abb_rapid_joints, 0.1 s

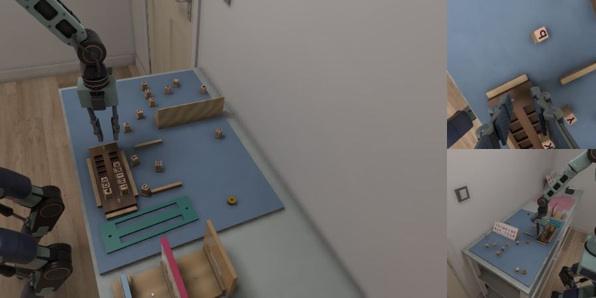R joints 16 20 13 128 -9 33 -74, 401 -31 85, 0 -1 -100, 98 -20 1, 31. Torso joints 336. Base. Camera 351 -778 781, 37 59 -72, 90 -42 11
MoveAbsJ [15.6,19.6,12.8,127.7,-9.2,33.1,-74.3], vmax, fine, tool0;
g_MoveTo 30.9;
Set_torso [335.6];
Set_base [0.0,0.0,0.0];

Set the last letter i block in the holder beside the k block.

MoveAbsJ [7.0,19.5,12.6,127.4,-8.1,33.7,-59.8], vmax, fine, tool0;
Set_base [0.0,-0.1,0.0];
